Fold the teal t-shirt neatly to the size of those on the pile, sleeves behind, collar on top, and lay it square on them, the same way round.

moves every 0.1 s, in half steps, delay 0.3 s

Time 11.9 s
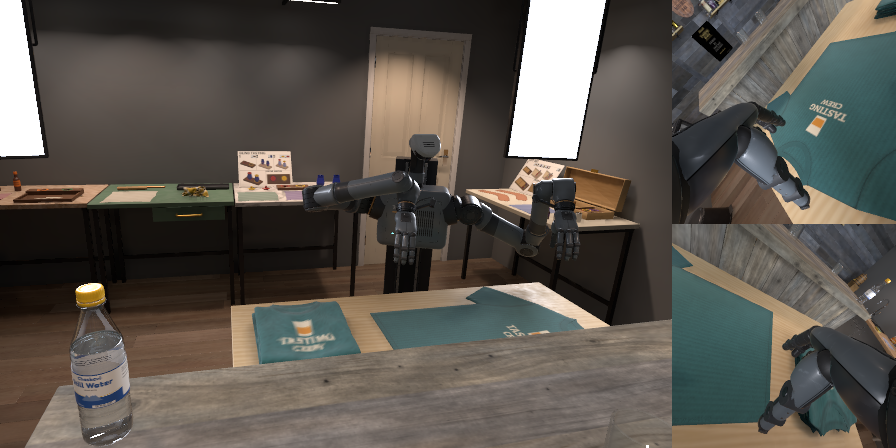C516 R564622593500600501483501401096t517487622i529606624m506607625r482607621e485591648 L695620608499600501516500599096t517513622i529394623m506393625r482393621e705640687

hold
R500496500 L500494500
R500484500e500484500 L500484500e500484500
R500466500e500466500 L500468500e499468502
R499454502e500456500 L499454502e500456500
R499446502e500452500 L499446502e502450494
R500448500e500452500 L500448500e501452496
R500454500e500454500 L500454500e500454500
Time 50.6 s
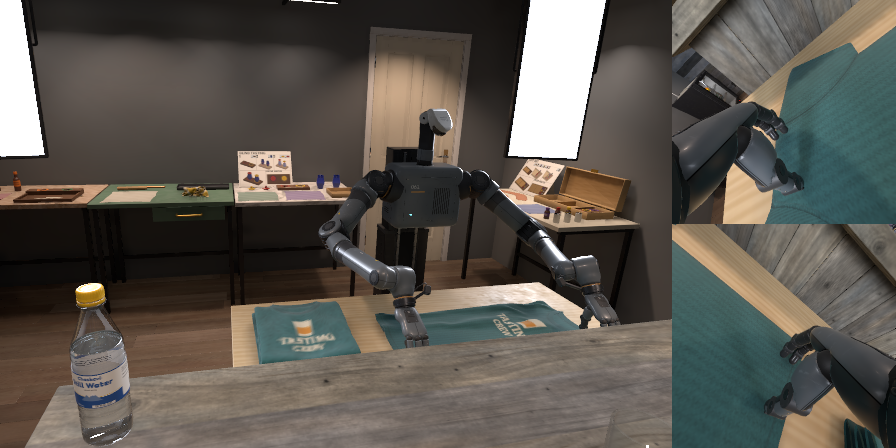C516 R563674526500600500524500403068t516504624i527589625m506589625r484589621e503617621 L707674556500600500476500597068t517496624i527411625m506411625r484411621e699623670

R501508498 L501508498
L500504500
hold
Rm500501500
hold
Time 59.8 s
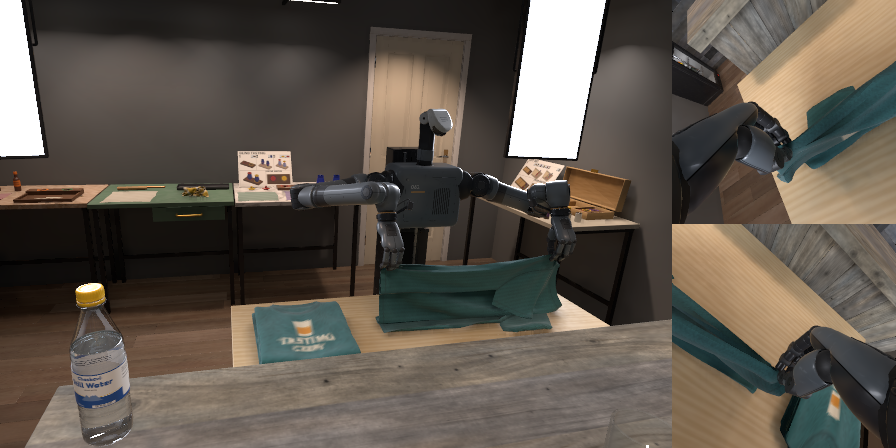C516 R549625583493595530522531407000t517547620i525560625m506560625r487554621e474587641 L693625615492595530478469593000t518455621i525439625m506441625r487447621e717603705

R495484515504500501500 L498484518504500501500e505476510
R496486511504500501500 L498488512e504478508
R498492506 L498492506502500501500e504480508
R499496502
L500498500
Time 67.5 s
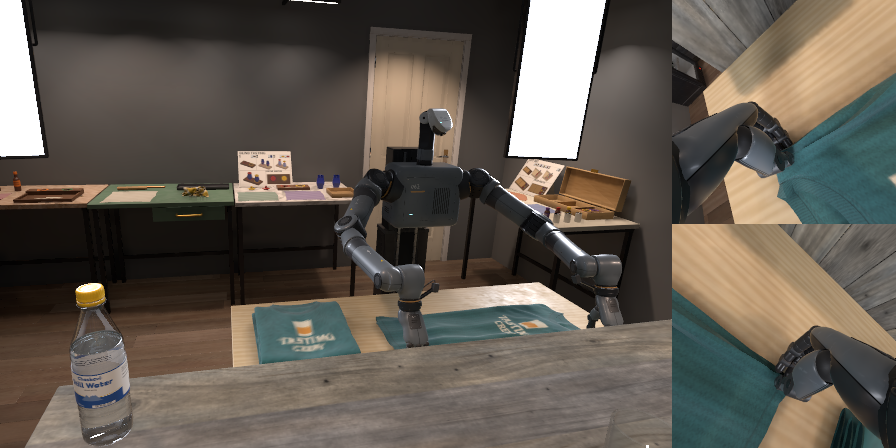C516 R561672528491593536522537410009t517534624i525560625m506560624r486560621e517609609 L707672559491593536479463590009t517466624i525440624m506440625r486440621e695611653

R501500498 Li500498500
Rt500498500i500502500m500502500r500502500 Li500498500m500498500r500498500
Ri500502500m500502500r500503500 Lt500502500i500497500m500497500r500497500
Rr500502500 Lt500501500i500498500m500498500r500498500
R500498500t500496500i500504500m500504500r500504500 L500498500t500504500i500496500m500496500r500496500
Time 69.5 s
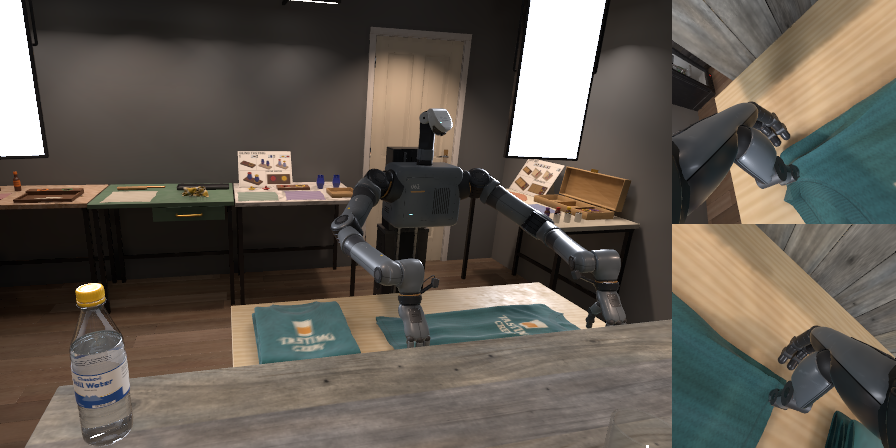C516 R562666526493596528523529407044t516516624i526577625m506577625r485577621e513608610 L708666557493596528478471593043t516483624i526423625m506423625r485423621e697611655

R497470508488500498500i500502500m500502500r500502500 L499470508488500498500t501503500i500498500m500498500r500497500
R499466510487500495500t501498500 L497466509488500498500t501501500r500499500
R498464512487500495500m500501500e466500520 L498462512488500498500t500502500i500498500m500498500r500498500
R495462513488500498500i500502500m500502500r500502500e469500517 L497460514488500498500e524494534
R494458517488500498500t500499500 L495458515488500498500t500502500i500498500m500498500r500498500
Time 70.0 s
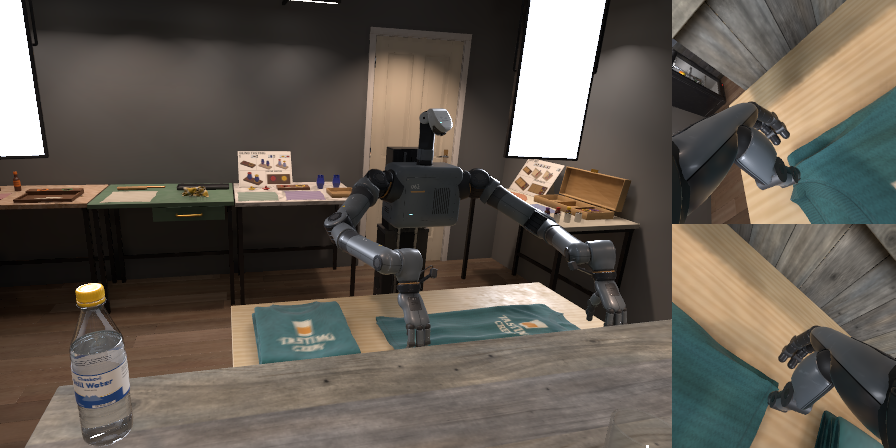C516 R562659527496598519523519405049t516514624i526579625m506579625r484580621e506607613 L708659558496598519477481596048t517486624i526421625m506421625r485421621e702612662

R496456518489500496500i500501500m500501500 L496458518489500496500
R498472512 L495472513
R499488504 L498488506
hold
hold
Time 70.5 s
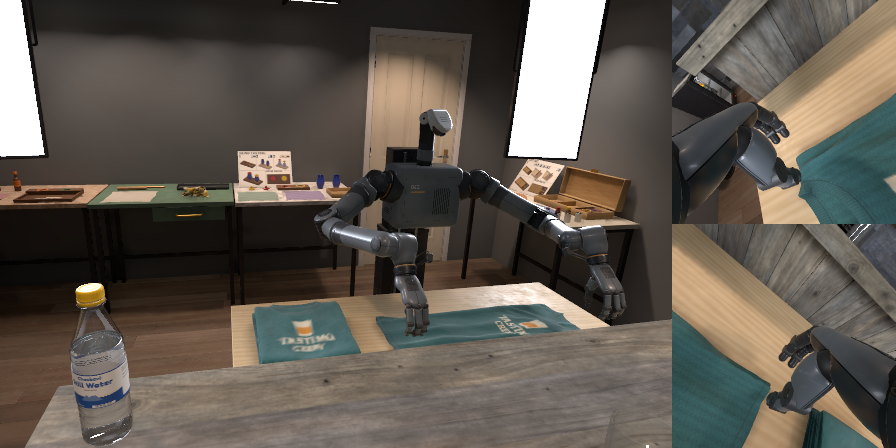C516 R561649531498600508523509403052t517513624i527581625m506581625r484581621e498605618 L707649561498600508477492597052t517487624i527419625m506419625r484419621e708610671

hold
hold
hold
R502498501
hold
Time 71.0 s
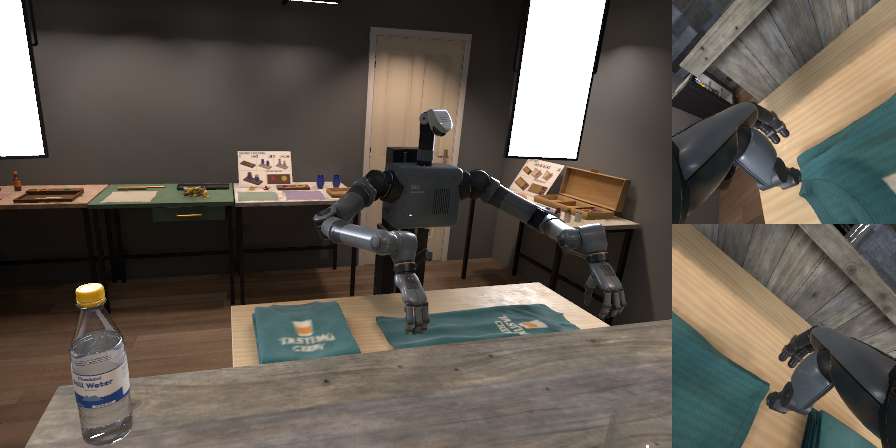C516 R561649530498600509523509403052t517513624i527581625m506581625r484581621e498605618 L707649561498600509477491597052t517487624i527419625m506419625r484419621e708610670

hold
hold
R505498510498506499500 L492500499497504501500
R512498521497510501500t500499500i500501500m500501500r500501500 L482498496497510501500t500501500i500499500r500499500
R517498531497516501500 L475498494498516499500
R521498537498520499500t500498500i500502500 L467496491498520499500t500502500i500498500m500499500
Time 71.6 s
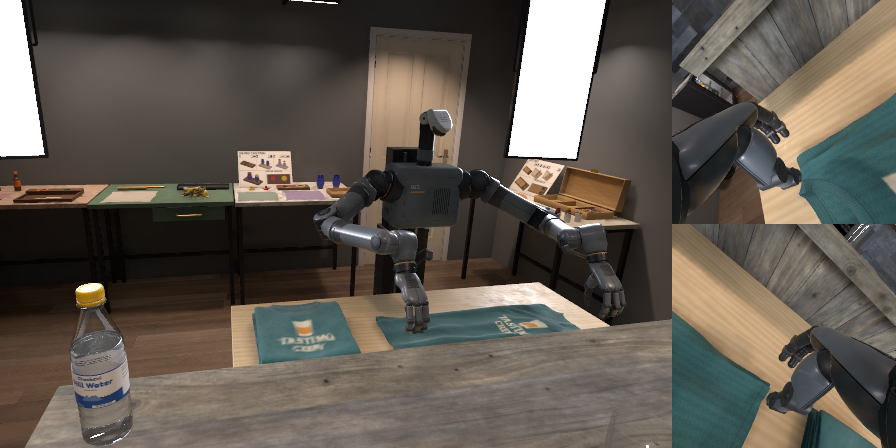C516 R561649531499600508522508403052t517513624i527581625m506581625r484581621e498605618 L706649561498600508478492597052t517487624i527419625m506419625r484419621e708610671

R528498543498524499500i500501500m500501500r500501500 L459496490497524501500i500499500r500499500
R531498546497526501500t500498500i500501500m500501500r500501500 L455496489497526501500i500499500m500498500r500498500
R534496550497526501500i500501500 L455498489496526501500t500501500i500499500
R534496548497526501500i500502500m500502500r500502500 L457498490496526501500t500502500i500498500m500498500
R536498548497526501500t500499500e519516494 L456498492497526501500
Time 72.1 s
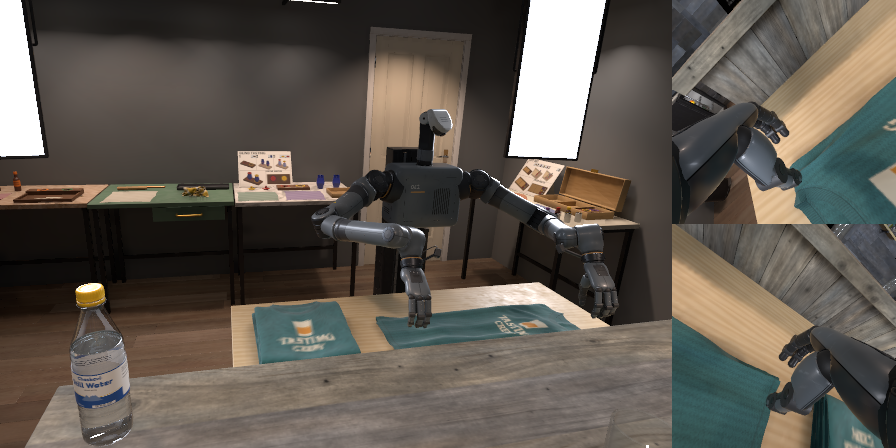C516 R567648540499600506505506400054t517511624i527582625m506582625r484582621e497605619 L698648559499600507495493600054t517489624i527418625m506418625r484418621e706611669

R535500546498526499500t500498500m500502500r500502500 L456498492497526501500m500498500r500499500
R535500546498526499500i500501500 L457498490496526501500i500499500
R537498546497526501500i500501500m500501500r500501500e530502481 L455500489496526501500t500501500i500499500r500498500
R537498546497526501500m500501500e532490475 L455500491497526501500
R536498542497524501500t500499500i500502500m500502500r500501500e532484473 L456500492497526501500t500502500i500498500m500499500r500498500
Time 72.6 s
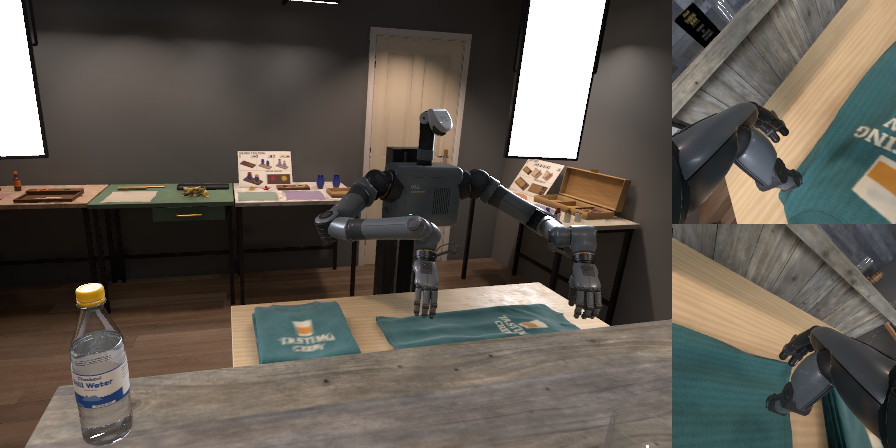C516 R576648553501600503480503402058t517509624i527584625m506584625r484585621e502608617 L686648556500600504519496598058t517491624i527416625m506416625r484416621e704611665

R538500543497526501500m500501500r500501500e537486472 L456498492496526501500
R540500545498526499500t500498500m500501500r500502500e543486472 L455500491497526501500t500502500m500498500
R540502545500528500500m500501500e548484472 L455502491498528499500r500499500
R542504544502528501500t500498500i500501500e556480471 L453502490498530499500i500499500r500499500
R545508543502530501500m500501500r500501500e562484473 L450508491500530500500t500501500r500499500
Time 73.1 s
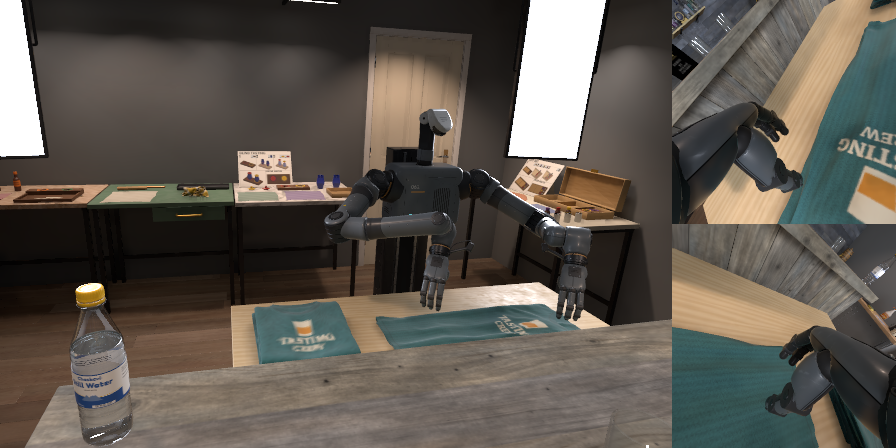C516 R586648565500600500457500410061t517508624i527586625m506586625r484586621e511605610 L674648553500600500543500590062t517492624i527414625m506414625r484414621e701611661

R548510546500530500500i500502500m500502500r500501500e567474472 L449510489500530500500t500502500i500498500m500499500r500499500
R552514547500530500500t500499500i500501500r500501500e572456469 L448514491500530500500i500499500r500499500
R552516545500530500500t500498500i500501500r500502500e577450473 L448514491500530500500i500498500m500498500r500498500
R548518544502530501500i500501500e580460483 L450518491500530500500i500499500
R547520541503530499500m500501500e573472491 L451520490499530502500t500501500i500499500
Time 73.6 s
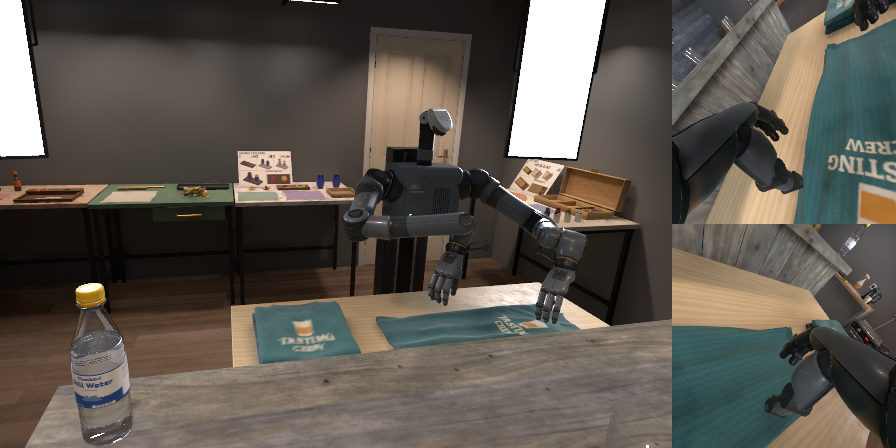C516 R599650578500600499432500427065t517506624i527588625m506588624r484588621e528598602 L659650550500600500569500573065t516494624i527412625m506413625r484413621e695611653

R546522539501530498500i500501500e575484498 L450524491500530500500r500499500
R545522536500530500500t500499500i500502500m500502500r500501500e571494503 L452524492500530500500t500502500i500499500m500499500r500499500
R540524532500530500500e563500507 L458522492500528500500
R533524528501528498500t500498500r500501500e552506509 L464524494500528500500i500498500m500498500r500499500
R526524522503524499500r500501500e539506509 L468524495500526500500r500499500
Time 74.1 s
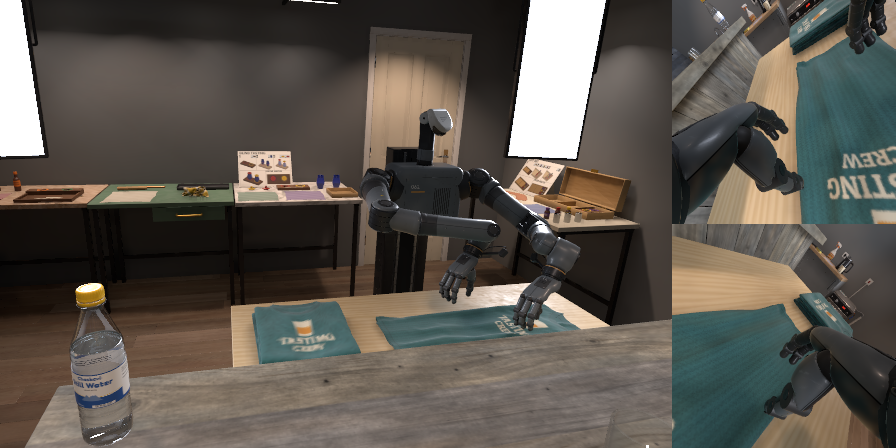C516 R612656589500600499414499449068t517505624i527589625m506589624r484589621e549591600 L646656548500600500586500550068t516495624i527411625m506411625r484411621e686611644

R522524516503520499500i500501500m500501500r500501500e535500508 L470522494500522500500t500501500r500499500
R519526513500516500500e535494508 L474526495500516500500r500499500
R516524510500512500500e527496507 L480524495500510500500
R508514507e513498505 L488516498e492488491
L494504500498502499500e510480495
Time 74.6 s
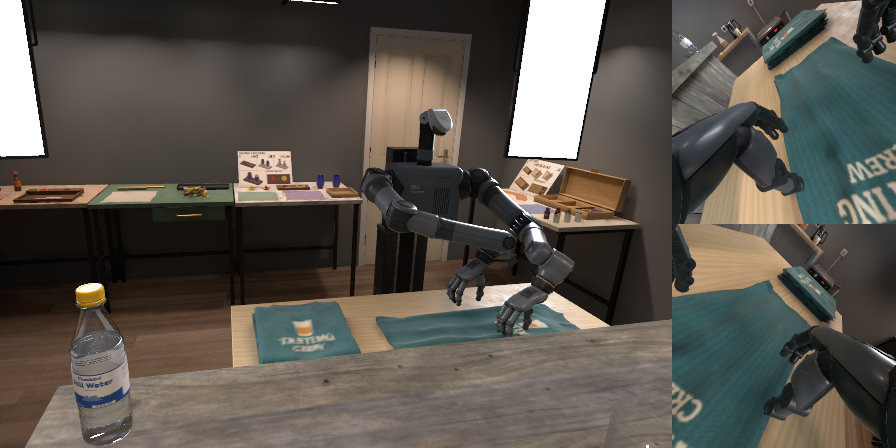C516 R619663595500600500405500469071t516503624i528591625m506591624r484590621e561592602 L637663546500600500595500530071t516497624i528410625m506409625r484409621e675609638

R500500500 Le516472495
Rr500501500 Le515470494
R501508503500502500500 L498506499502502501500
R505516504500506500500e511502504 L492518497502504501500
R505520504500506500500e513500505 L488522498500506500500e480498491
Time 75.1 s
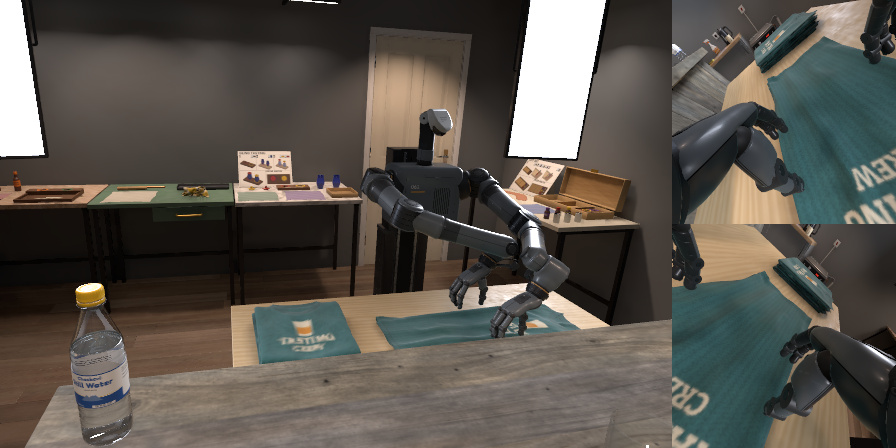C516 R620665595500600500404500472071t516503624i528591625m506591624r484591621e563591603 L636665546500600500596500528071t516497624i528409625m506409625r483409621e676603636

R504518501498506499500e511498504 L490518499500506500500e482494492
R502512501 L496510499e487494494
L497506501500502500500
hold
hold
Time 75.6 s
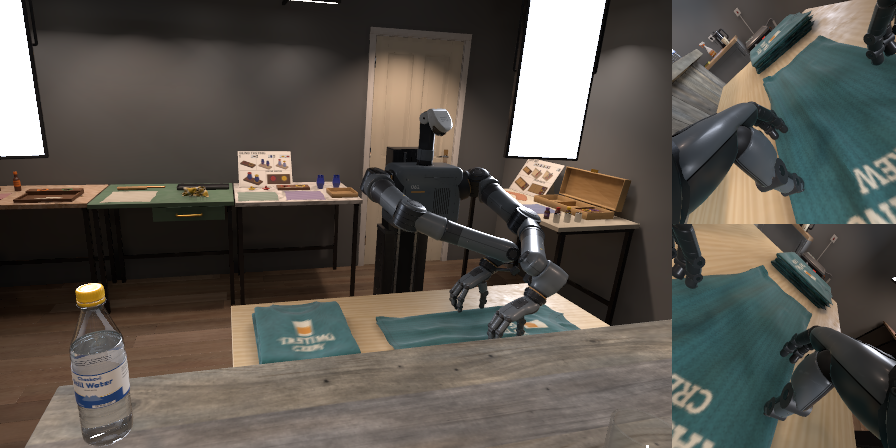C516 R621669596500600500403499477071t516503624i528591625m506591624r483591621e565592604 L634669546500600501597500524071t516497624i528409625m506409625r483409621e672602633

hold
R500504500 L500504500
R501510503e504494501 L498510499
R501514503500502500500e508492503 L498514499
R502512501e508494503 L500512500500502500500
R500512500e506500502 L499512502e493496496
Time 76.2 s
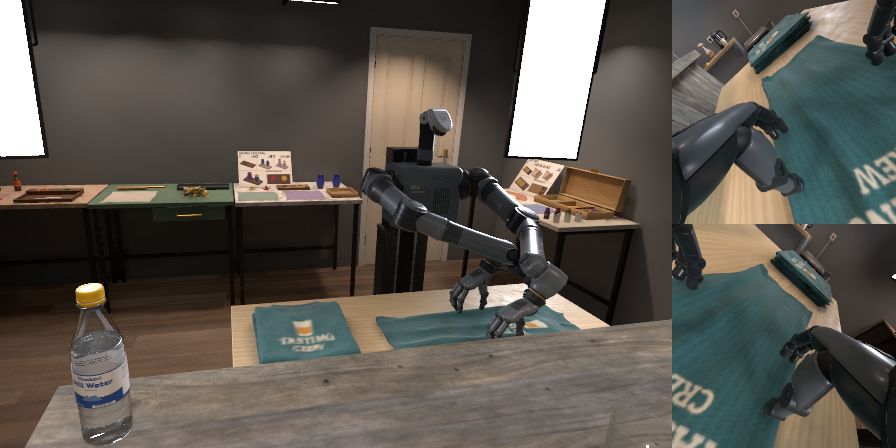C516 R622670596500600500403500476071t516503624i528591625m506591624r483591621e566592604 L634670546500600500597500523071t516497624i528409625m506409625r483409621e671603633

R500512500e504504501 L498512499e493494496
R502514501501502498500 L498512499e491498495
R502512501 L498514499
R499506502 L500508500500502500500
R499502502
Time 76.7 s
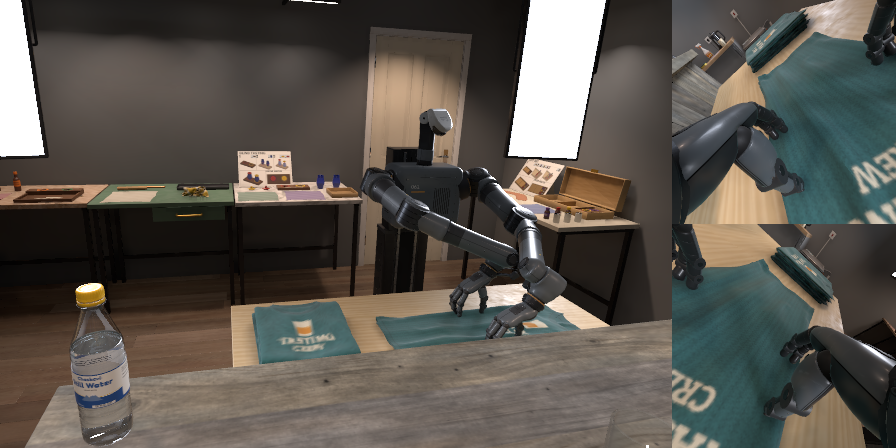C516 R622673596500600500403500478071t516503624i528591625m506591624r483591621e568592605 L633673545500600500597500522071t516497624i528409625m506409625r483409621e668602632

hold
hold
hold
hold
R500502500
L501500498
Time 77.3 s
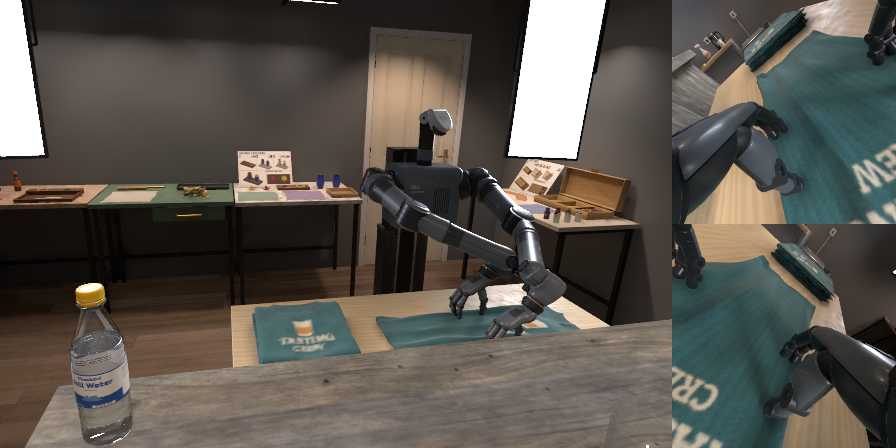C516 R622675597500600500402500478072t516503624i528591625m506591624r483591621e568592605 L633675545500600500598500521071t516497624i528409625m506409625r483409621e667602631

hold
L498500499
hold
Rr500500499
R500502500 L500504500
R500506500 L500506500
L500504500
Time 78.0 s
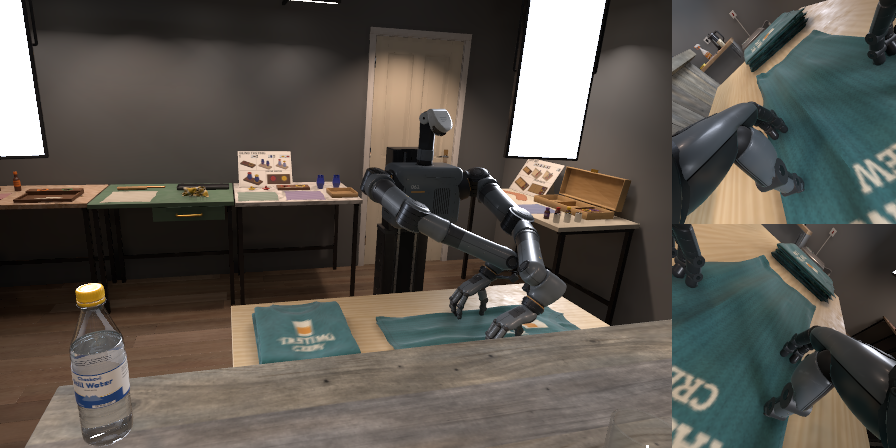C516 R622675597500600500402500478072t516503624i528591625m506591624r483591621e568592605 L633675545500600500598500521071t516497624i528409625m506409625r483409621e666602631

hold
R500504500500500500500r500499501 Lt501501500i500499500m500499500
Rt500499500
Rm500501501
L500504500
Rt500501500i500499500m500499501r500498500 Lm500501500r500501500
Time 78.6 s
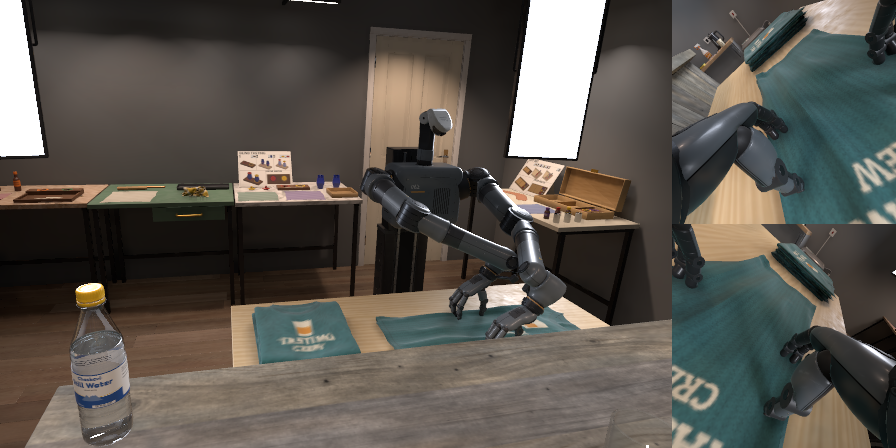C516 R622675597500600500402500478072t517503624i528591625m506591624r483591621e568593605 L633675545500600500598500521072t517497624i528409625m506409625r483409621e665602631

Rt500504500i500498500m500499500r500495500 Lt500498500i500501500r500505500
Rt501510500i500495500m500497499 Lt500490500i500505500m500503500
Rt501515500i499492500m500495499r500496500 Lt501482500i499509500m500505500
Rt501514500i499492500m500494500r500496500 Lt501479499i499511500m500507499r500503500
Ri499493500m500494500r500495500 Lt501481498i499512499m500508499r500505500
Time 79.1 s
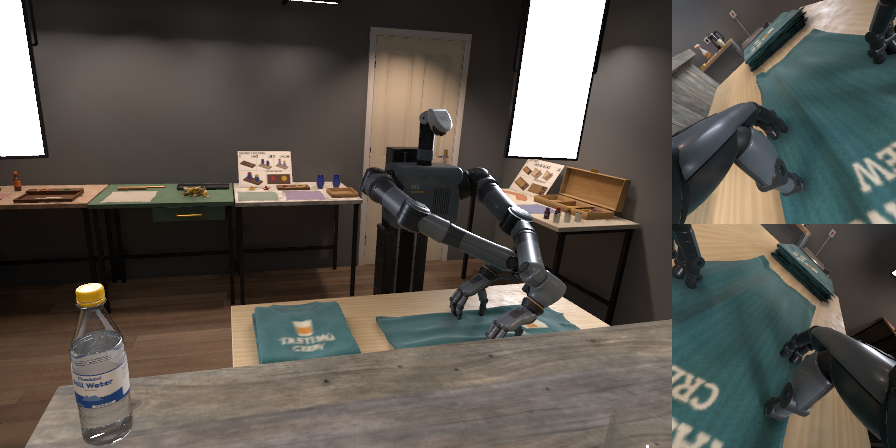C516 R622675597500600500402500478065t517507624i527588625m506590624r484587621e568593605 L633676545500600500598500521067t517494624i527411625m506410625r484413621e665602631

Ri500494500m500495500r501494500 L500504500t501489498m500507499r501507500
Rt500501500i500497500m500497500r500497500 Lt500498499i500504499m500504500r500504500
Rt499496500i500501500m500500501r500501500 Lt499509501i500498501m500499501r500499500
Rt499492500i500504500m500502501r500505500 Lt499516501i501493501m500495501r500495500
Rt499491500 Lt499516501
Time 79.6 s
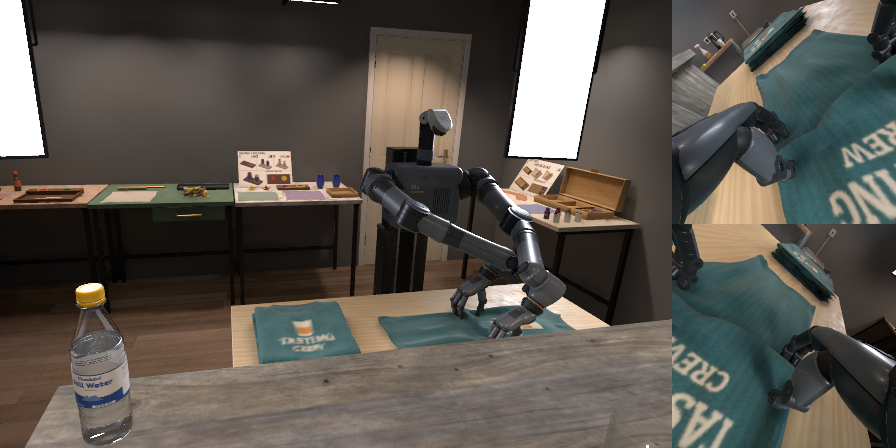C516 R622675597500600500402500478048t517517624i527581625m506583624r484580621e568593605 L633676545500600500598500521038t518476622i526422624m506420624r484420621e665602631

Rt500492500i500504500m500503500 Lt500513500i501493500m500496500
Rt500494500i500503500 Lt500509500m500497500
Rt500495500i500503500 Lt500506500i500496499
Rt500499500i500499500m500499501r500498500 Lt500501500i500499500m500501500r500502500
Rt500505500i500497500m500499500r501494500 Lt500493500i500502500r500505500
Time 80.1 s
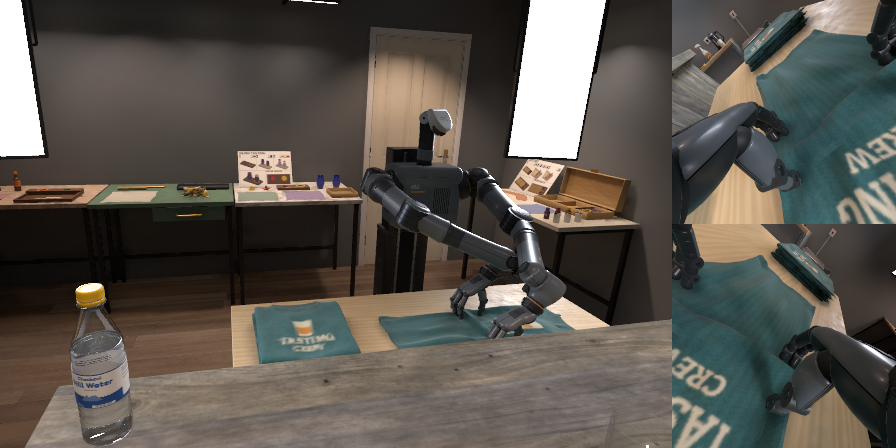C516 R622675597500600500402500478060t517508624i527585625m506585624r484585621e568593605 L633676545500600500598500521062t517493623i527415625m506414624r484415621e665602631

Rt501514499i499493500m500497500 Lt501484499i499507500m500504499
Rt501522498i499489499m500495499 Lt501476498i499511499m500506499
Rt501520497i499489499m500493499r500497500 Lt501477497i499513499m500507499r500503500
Rt501513498i499490499m500492500r500495500 Lt501486498i499510499m500507500r500505500
Rt500505499m500493500r501493500 Lt500495499m500506500r501507500
Rt500498501i500498500m500497501r500495500 Lt500502501i500502500m500503501r500504500
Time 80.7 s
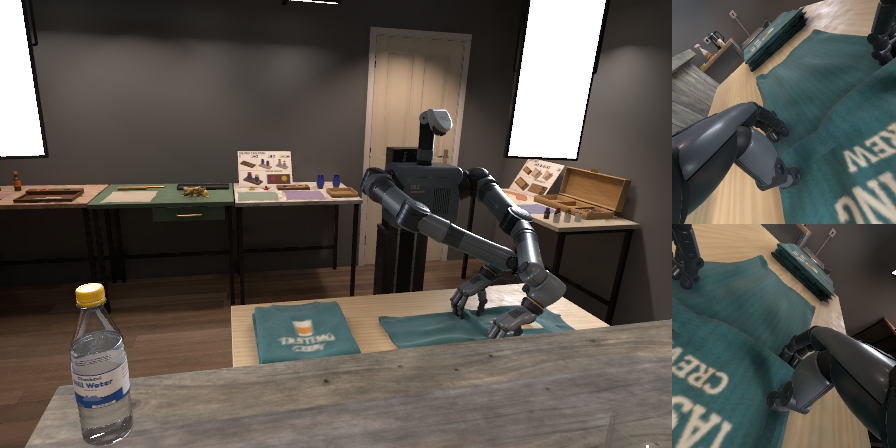C516 R622675597500600500402500478042t517521623i526578624m506581624r485579621e568593605 L633676545500600500598500521041t517478623i526421624m506418624r484420621e665602631

Rt499491502i500503501m500501501r500501500 Lt499510502i500497501m500499501r500499500
Rt499486502i501507501m500504501r500505500 L502502501t499515502i501494501m500496501r500495500
Rt499487501m500505500r499506500 Lt499515502i501493501
Rt500489500i501507500 Lt500512501i501494500m500497500
Rt500492500i501506500m500504500 Lt500509500i500495500m500498500
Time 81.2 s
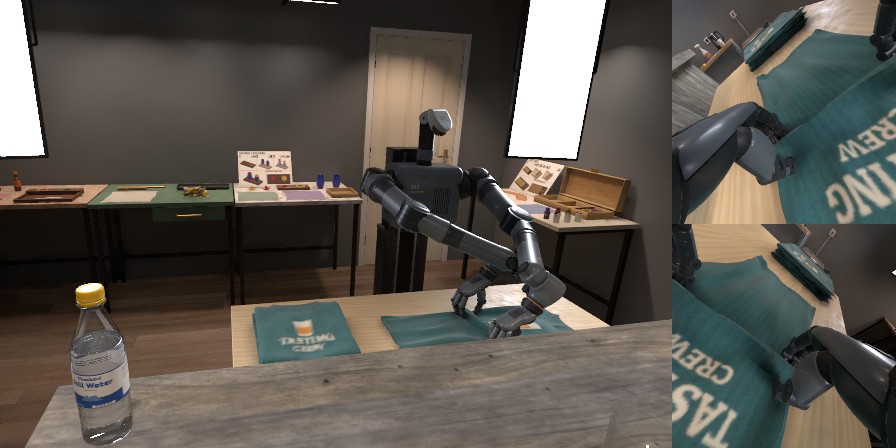C516 R622675597500600500402500478033t517525623i526573624m506575624r485575621e568593605 L633676545500600500598500521032t517474622i526427624m506424624r485424621e665602631

R499504497t500494500 Li500496500
Rt500499501i500501500m500500501r500498500 Lt500501500i500500501m500501500r500502500
Rt500505500i500498500r500495500 Lt500494500i500502500m500501500r500505500
Rt501514499i500494500m500498500 Lt501486499i500506500m500503500
Rt501521497i499490499m500495499 Lt501480497i499510498m500505499
